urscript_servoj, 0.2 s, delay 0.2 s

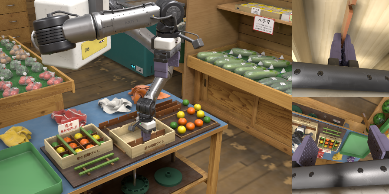R joints 117 51 -103 93 107 -97 42, 537 -313 608, 0 0 -100, 0 -100 0, 94. L joints 47 30 -112 104 37 -64 -26, 277 115 46, 0 0 -100, -86 50 0, 3. Torso joints 565. Base. Camera 901 -1306 1019, -36 82 -44, 92 40 0
servoj([2.0392, 0.8842, -1.8036, 1.6281, 1.8701, -1.6883, 0.7269]) # right
rq_move(0) # right
servoj([0.8130, 0.5296, -1.9464, 1.8123, 0.6531, -1.1255, -0.4567]) # left
rq_move(246) # left
set_torso([0.565])
set_base([0.000, 0.000, 0.0000])

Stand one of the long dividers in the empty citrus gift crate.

servoj([0.8121, 0.5305, -1.9468, 1.8130, 0.6505, -1.1253, -0.4555]) # left
rq_move(213) # left
set_base([0.000, 0.000, 0.0001])
